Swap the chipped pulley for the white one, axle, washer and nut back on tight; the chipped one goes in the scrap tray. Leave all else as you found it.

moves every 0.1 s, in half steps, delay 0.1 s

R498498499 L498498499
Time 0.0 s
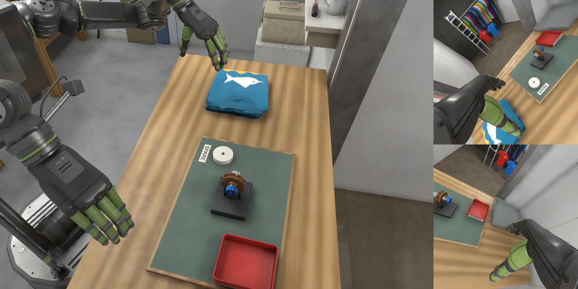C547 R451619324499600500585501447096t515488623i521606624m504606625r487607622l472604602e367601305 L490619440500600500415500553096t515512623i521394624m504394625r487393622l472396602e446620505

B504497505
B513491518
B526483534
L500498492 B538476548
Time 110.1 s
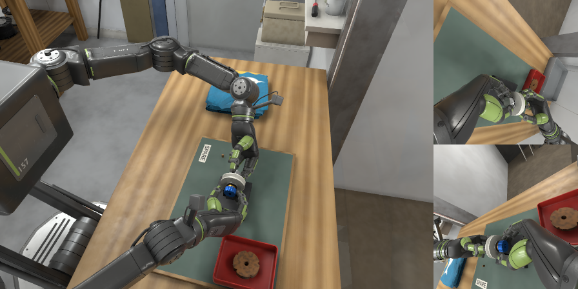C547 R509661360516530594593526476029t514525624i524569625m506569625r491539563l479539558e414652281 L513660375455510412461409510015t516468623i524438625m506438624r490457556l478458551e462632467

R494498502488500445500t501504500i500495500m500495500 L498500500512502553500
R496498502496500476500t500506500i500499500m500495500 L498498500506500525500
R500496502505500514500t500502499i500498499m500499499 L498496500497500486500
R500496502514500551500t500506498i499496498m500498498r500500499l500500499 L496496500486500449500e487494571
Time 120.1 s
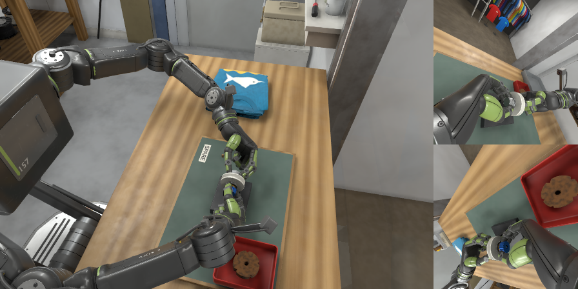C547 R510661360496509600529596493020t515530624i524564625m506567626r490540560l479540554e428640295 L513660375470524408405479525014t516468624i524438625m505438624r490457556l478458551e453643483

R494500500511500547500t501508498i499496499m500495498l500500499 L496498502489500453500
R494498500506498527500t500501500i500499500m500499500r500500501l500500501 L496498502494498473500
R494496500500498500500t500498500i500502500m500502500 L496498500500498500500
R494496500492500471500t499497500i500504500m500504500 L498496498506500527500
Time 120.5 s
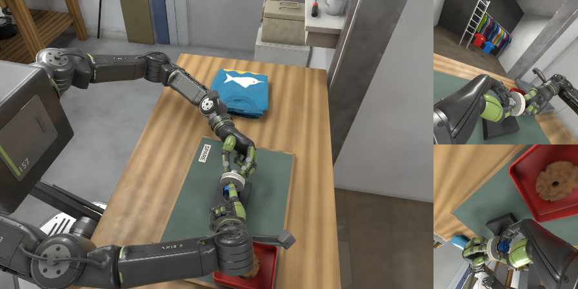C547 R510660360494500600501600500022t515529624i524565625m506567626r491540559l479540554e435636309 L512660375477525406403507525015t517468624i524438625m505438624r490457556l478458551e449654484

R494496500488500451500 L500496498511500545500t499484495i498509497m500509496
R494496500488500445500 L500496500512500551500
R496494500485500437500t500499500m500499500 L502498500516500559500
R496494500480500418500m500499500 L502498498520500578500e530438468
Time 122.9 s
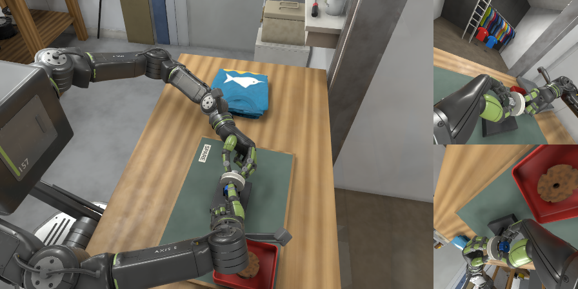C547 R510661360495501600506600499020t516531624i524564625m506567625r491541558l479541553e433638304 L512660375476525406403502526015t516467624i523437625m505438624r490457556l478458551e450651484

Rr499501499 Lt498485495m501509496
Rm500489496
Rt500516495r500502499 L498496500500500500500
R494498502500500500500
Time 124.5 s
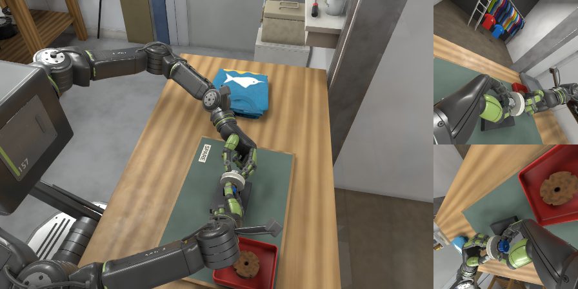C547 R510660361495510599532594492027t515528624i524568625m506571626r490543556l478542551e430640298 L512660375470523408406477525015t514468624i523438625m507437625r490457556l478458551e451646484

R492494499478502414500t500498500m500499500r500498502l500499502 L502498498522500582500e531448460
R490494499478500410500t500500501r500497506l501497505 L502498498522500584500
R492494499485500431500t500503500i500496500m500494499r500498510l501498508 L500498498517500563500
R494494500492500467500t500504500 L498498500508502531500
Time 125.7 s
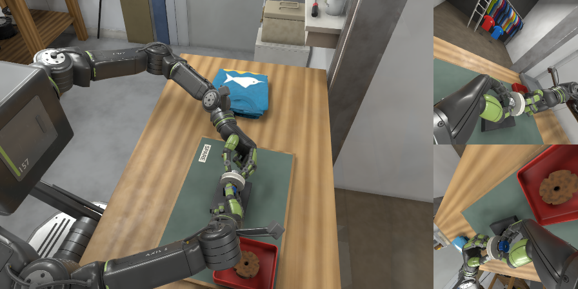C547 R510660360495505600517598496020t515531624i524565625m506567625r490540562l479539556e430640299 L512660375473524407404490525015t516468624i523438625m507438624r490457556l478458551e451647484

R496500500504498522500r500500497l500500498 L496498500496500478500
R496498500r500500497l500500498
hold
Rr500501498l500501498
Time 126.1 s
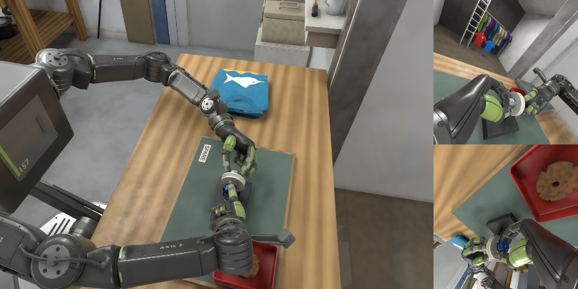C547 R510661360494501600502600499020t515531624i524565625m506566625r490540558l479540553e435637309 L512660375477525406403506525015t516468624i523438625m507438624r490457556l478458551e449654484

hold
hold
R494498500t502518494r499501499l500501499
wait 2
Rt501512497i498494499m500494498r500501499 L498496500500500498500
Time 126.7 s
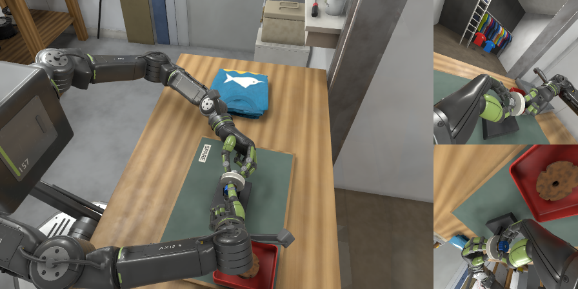C547 R510661361494501600503600499020t515531624i524565625m506566625r490542556l478541551e434637308 L512660375477525406403506525015t516468624i523438625m507438624r490457556l478458551e449655484

R496498500500500498500t501505499i499498499m500498499r500501500 L498496500500500500500
R496496500496500478500t500499500i500501500m500501500r500499500 L498496500505500520500
R496494500489500455500t500497500i501503500m500503500 L500496500511500543500e522432500
R494494500486500443500i501503500m500503500 L502496498514500553500
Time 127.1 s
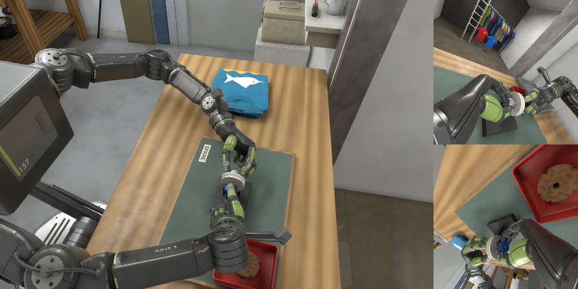C547 R510661361494503600510600498022t516529624i524566625m506567625r490542556l478542551e433638304 L512660375475524406403499526015t515468624i523438625m507438624r490457556l478458551e450652484

R494492500483502431500 L502496498517500565500
R494494500480502416500t500498500r500500501l500499501 L502498498520500580500
R494492500477500408500t500498500i499500500r500499504l500498504 L502498498524500588500
R492494501477500406500t500498500l500499503 L502498498524500588500
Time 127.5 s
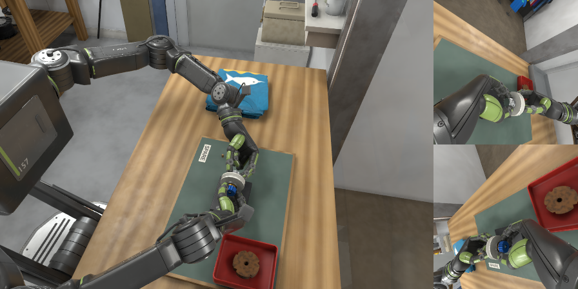C547 R509661360502521598565574483028t515526624i525569625m506570625r490541557l478541552e423643289 L513660375462519410421442521015t515468624i523439625m507438624r490457556l478458551e455638480

R490494503477500406500i499500500r500500506l501499505 L502498498524500588500
R490494503479500408500t500502500i500499500m500497500r500500507l501499506 L502500498522500586500e537478408
R492496503485500433500t500504500i500496500m500495500r500500505 L500498498515500563500
R496498502494500471500m500495500 L498496500506502527500
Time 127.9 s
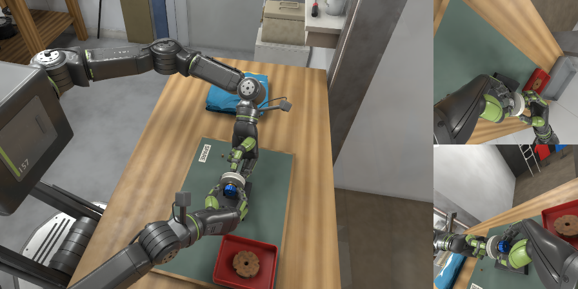C547 R509661360520531593596512475028t515526624i524569625m506569626r490540565l479539559e413650279 L513660375453507412473404506015t514468624i523439625m507438624r490457556l478458551e463632464

R500494502505500510500t500504500i500501500m500501499e506484502 L498494500497502488500t503483494i499507497
R500496502513500545500t500501500i500499500m500498499 L496494500489500455500
R502496500515500563500t501507498i499495499m500494498r500500499l500500498 L494494502484500441500
R502500500515500567500t501515495i499491498m500490497r500500497l501500497 L494494502483500437500
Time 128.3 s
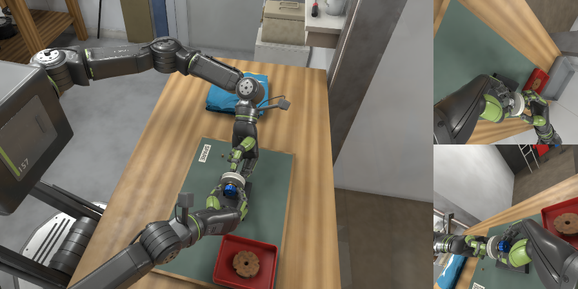C547 R509660361516529594593528476024t515529624i524568625m506568625r490540566l479539560e414648279 L513660375454511412459409510015t515467624i523438625m507437625r490457556l478458551e462631465

R500498500511500547500t501515495m500489496 L496494500487500455500
R498498500505500518500t501516495i499492498m499488496r500500497l501501497 L498494500495500482500t501485495m499510496
R496498500r500500497
Rl500500498
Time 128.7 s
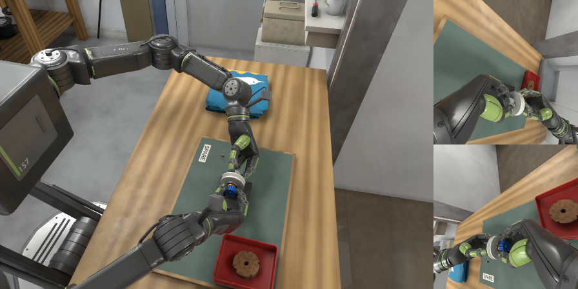C547 R509660361508526596581554479020t515531623i524566625m506567625r490540562l479540556e418644282 L513660375457516411437424516015t516467624i523437625m506437625r490457556l478458551e459634474

R496498500500500500500t502516495i498491498r500500497l500500498 Lt501484494i499509497
R496498500501498508500t503526489i498486495m500483493l500500498 L498496500499500492500t502474489i498514495m499515493
R498498500505498516500t503528488i497485495m500482492r500501497l500501498 L498496500495500482500t502472488i498515495m499516493
R498498500506500523500t503529488i497484495m500481492l500501498 L498496500494500477500i498516494m500517492
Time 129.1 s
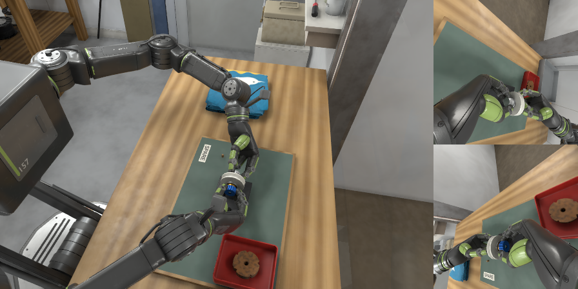C547 R509660361507525596580556479020t515532623i524565625m506567626r490540559l479540554e419644283 L513660375458517411436425517014t516467624i523438625m505438624r490457556l478458551e459634474

R498500500506500525500r500501498 L496496502494500475500t502472488
R498500500506500525500r500501499l500501499 L496496502494500475500i497515495
R496498500506500525500m498481492l500501499 L498496500494500475500
R496498500504500524500 L496494500494500475500
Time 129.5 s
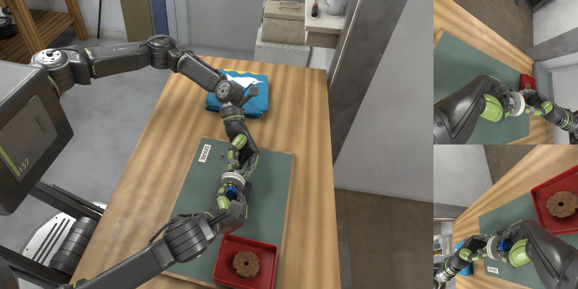C547 R509660360503520598567573483019t515532624i524565625m507567625r490541557l478541552e421643286 L513660375461520410422441521013t517467624i524439625m506438625r490457556l478458551e457637478

R498500500504498524500r499501499 L496494500494500475500e491506513
R498500500506498525500 L496494500494500475500
R496500500506500527500 L496496502494500475500
R496500500506500527500 L496496502494500475500
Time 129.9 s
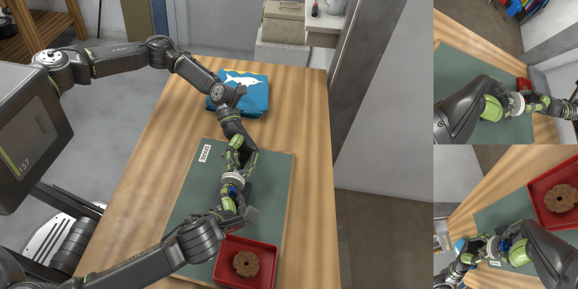C547 R510660360499516599552585487019t515532624i524565625m506567625r490542556l478542551e424641290 L513660375465522409413457523013t517467624i523439625m506438625r490457556l478458551e455639481

R496500500506500525500 L498496500494500475500
R496500500506500525500 L498496500494500475500t500471487
R496500500506500525500 L498494502494498475500
R496500500506498525500 L498494502494498475500
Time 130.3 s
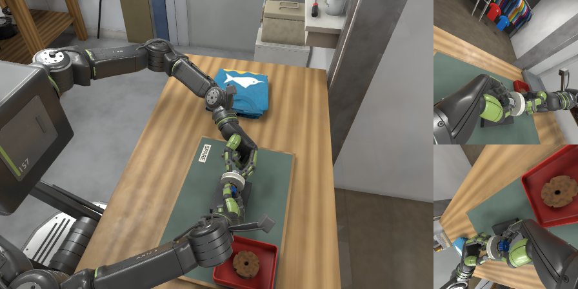C547 R510660361496510599534594492019t515532624i524565625m506567625r490542556l478542551e428640294 L513660375469524408406475525013t517467624i523439625m506439625r490457556l478458551e453643483

R496500500506498527500 L498496502494500475500
R496500500506500527500 L498496502494500475500
R494500500504500524500 L498494500494500475500t496471487m499515492
R494500500505500520500 L498494500495500480500
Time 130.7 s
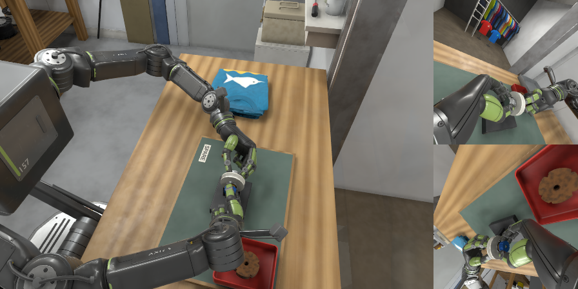C547 R510660360495504600516599496019t513532624i524564625m506567625r490542556l478542551e431638301 L512660375473524407404493526013t520467624i523438625m506439625r490457556l478458551e451648484

R494500500503498514500 L498494500497498486500
R494500500503498510500t506529487m500481492r500501499 L498496500497498490500
R494500502501500508500 L498496502499500490500t493472488
R494500500501500508500 L498496500499500490500
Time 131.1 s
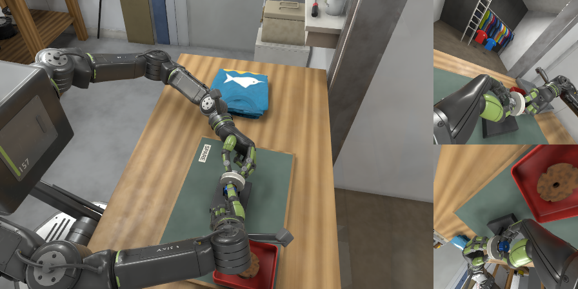C547 R510660360494501600506600499019t513532624i524564625m506567625r490543556l478542551e434637306 L512660375476524406403503525012t520466623i523438625m504440624r490457556l478458551e449653484

R494498500501498510500t508530487 L498496500499500490500
L498498500498500494500
R494498500502500502500 Lt492472487i499514494
hold
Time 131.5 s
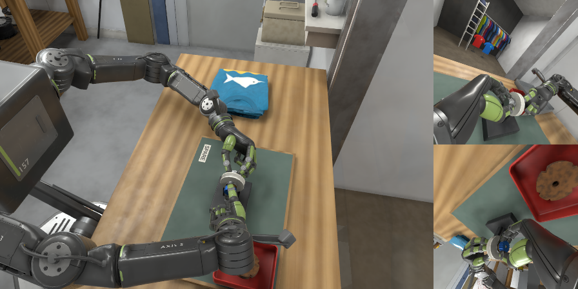C547 R510660360494500600501600500019t513532624i524564625m507567625r490543556l478542551e435636309 L512660375477524406404508525012t519466624i523440625m504439625r490457556l478458551e448655484

hold
L498498500497500488500t492472487i497511496m502516491
L498500500496500478500
L498500500494500473500
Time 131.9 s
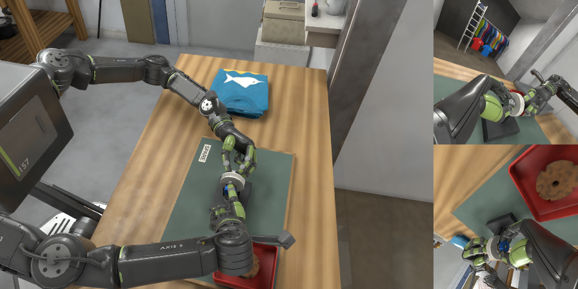C547 R510660360494500600501600500019t513532624i524564625m507567625r490543556l478542551e435636309 L512659375479524405404515525011t517466624i523443624m506438625r490457556l478458551e448657483

L498502500494500473500t492472487i499508497m498517491
L498506500497500484500i499504498
Rt508530487
L500508500i499502499m500518490
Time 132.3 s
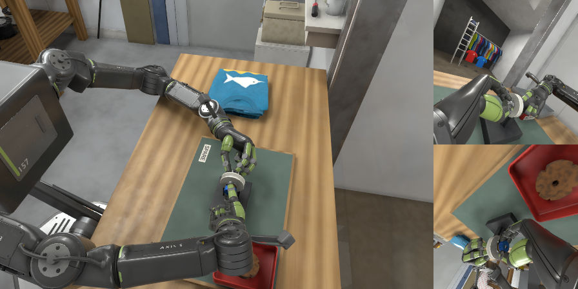C547 R510660360495500600501600500019t514532624i524564625m507567625r490543556l478542551e435636309 L512658375482523404408529524009t516466623i522446622m505437625r490457556l478458551e445666481

hold
R498498500500500500500 L498498500500500500500
hold
hold
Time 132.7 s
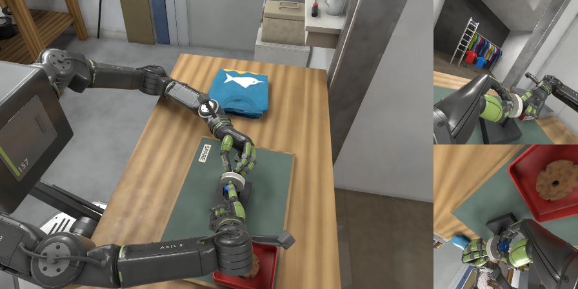C547 R510661360495500600501600500019t514531624i524564625m507566625r490543556l478542551e435636309 L512658375482523404408530524008t514465623i522447622m508437624r490457556l478458551e445667481

L500502500t496474488i499505498m497517492
L498498500500500500500
hold
Rt509530487
Lt499475489m499518491
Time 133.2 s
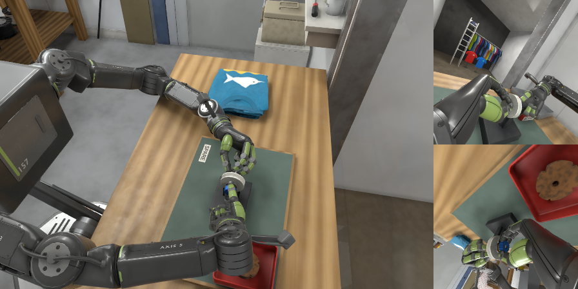C547 R510661360495500600501600500019t514531624i524564625m507566625r490543556l478542551e435636309 L512658375482522404408530524006t513465623i521452620m507437624r490457556l478458551e445666481

Rt508529488i497486495 Lt499476490m499517492
Rt504515496i499493498m499491497 Lt499488496m499508497
Rt499500500i500501500m500501500 Lt500501500m499499500
Rt500498500i500502500m500502500 Lt499505500i500498500m499496500
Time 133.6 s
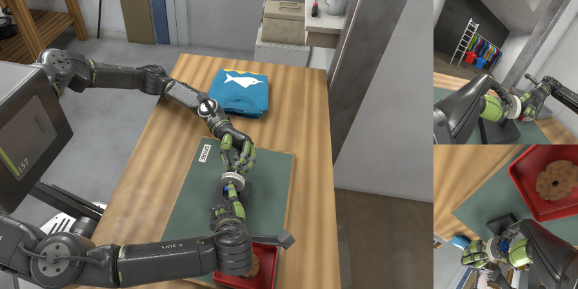C547 R510661360495500600501600500020t514531624i524564625m506567626r490543556l478542551e435636309 L512657375482522404408530524003t513463623i521452620m507438624r490457556l478458551e445666481

Rt500496500i500504500m500504500 Lt499506500i500495501m500495500
Rt501492500i500507500m500506500r500498502l500499502 Lt499510501i501488503m500492501r500502502l500501502
Rt501493500i499508500r500499503l500499503 Lt500509501i502486504m500496501r500502504l500501503
Rt501496500i499507500m500500499r500500505l501497504 Lt501506501i502486504r500503504l501502506
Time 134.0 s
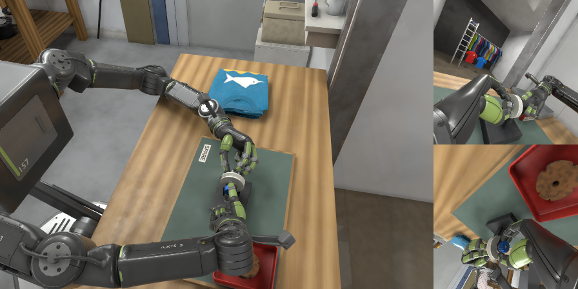C547 R510660360495500600501600500029t514526624i524568625m506571626r490542556l478541551e435636309 L512658376482522404408530524017t513471623i521446621m507432625r490457557l478459551e445667481

Ri499505500r500499506l501499505 Lt501502500i502491502r500501506l500500504
Rm500498500r500499503 Lt501500500i501495501l500500502
Rr500500502l500500503 Lr500500504l500500502
R491496483500498500500i500500501r500500502 L503500512502500500500i500499500
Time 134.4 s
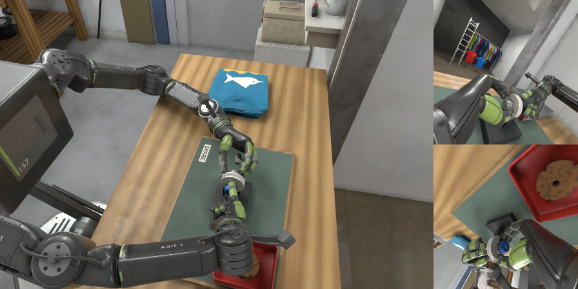C547 R510660361494500600501600500037t515522624i523575625m506572625r490541562l479539557e435636309 L512658375482522404408530524030t514476624i524432625m507430625r490460563l478460556e445667481

R483490459i501499501l500500502 L509502535504500502500i500499500r500500502
R476476444497492492500i501496500r500500502 L511492547510500505500l500500501
R470458446491482481500t500498500i500499500m500502500r500500502l501500501 L503476546517500509500t500502500i500497500m500498500
R468440450488474473500t500486500i500512500m500514500 L497454546527498516500t500513500i500486500m500486500
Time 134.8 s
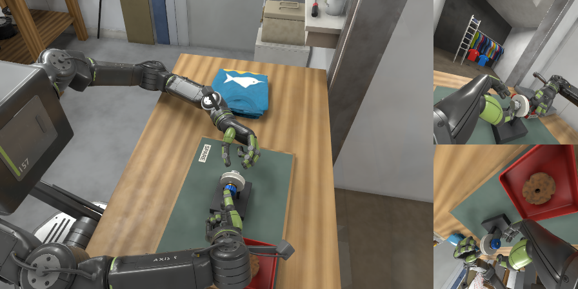C547 R506657352489502599505600498036t515522624i524573626m506572625r490541565l478539559e433636304 L514658383481527406407525526031t515476624i524431625m507430625r490460566l478460558e444664484

R465430451484468467500t500484500i500515500m500516500 L493440546536498523500t500518500i500482500m500482500l501500501
R467432459486468469500 L493436546540496523500
R474450470490476475500 L493442540538496523500i500493500
R483470481495486486500 L496452532531496520500l500501501
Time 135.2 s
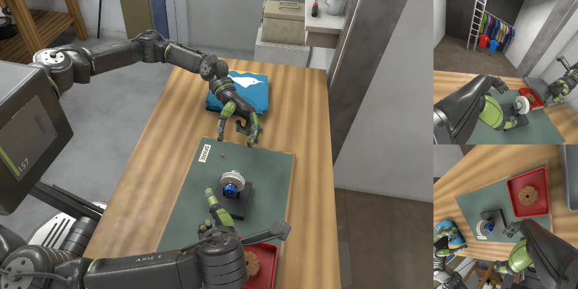C547 R499644342470517594528596492066t515507624i524587626m506587626r490541566l479539560e430626298 L513646394478548415404503527065t514493624i524413625m507413625r490460566l479460559e445642493

R493486491498494494500 L496462522523498514500e508454497
L497476512515500509500e506470494
hold
hold
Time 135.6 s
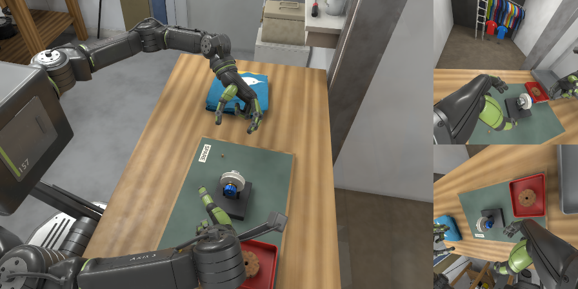C547 R498641340467520592533594492067t515506624i524588626m506588625r490541566l479539560e430624297 L512640399474559423404489525067t514495624i524412625m507412625r490460566l479461560e447632493

hold
hold
hold
hold
